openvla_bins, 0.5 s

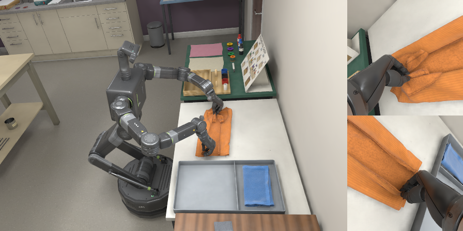R 190 215 1780, -26 72 64, 95 30 4, 0, tips 14 40 124, 22 50 126, 4 49 125, -13 47 122, -27 49 109. L 288 -17 2038, -15 78 61, -99 -12 -9, 0, tips 15 -41 125, 21 -53 126, 4 -49 126, -12 -47 121, -28 -49 109. Base. Camera 1305, -13 -78 -61

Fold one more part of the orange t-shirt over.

139 128 126 128 128 128 0 128 128 128 128 128 128 128 128 128 128 128 128 128 128 128 130 129 128 128 128 128 1 128 128 128 128 128 128 128 128 128 128 128 128 128 128 128 128 128 128
